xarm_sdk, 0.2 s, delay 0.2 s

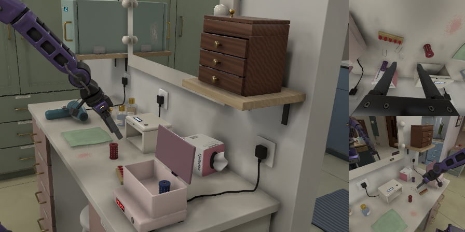R 332 477 142, 15 46 -88, -94 33 1, 56. Camera 1233 -294 594, -61 73 -31, 76 65 4
arm.set_servo_cartesian([332.0, 477.0, 142.2, 179.4, 28.8, -109.8])
arm.set_gripper_position(600)

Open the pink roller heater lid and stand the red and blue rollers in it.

arm.set_servo_cartesian([258.9, 508.9, 114.1, 179.7, 20.3, -109.4])
